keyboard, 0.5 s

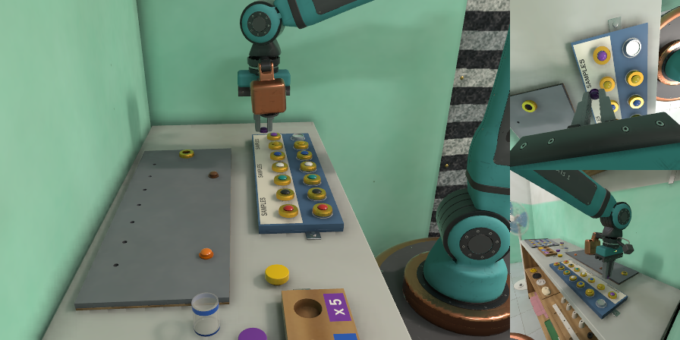R 14 342 982, -1 100 -1, 100 1 3, 15. Camera 414, -1 42 91, 100 2 0

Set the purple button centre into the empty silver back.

> d60 f9 w45 x5
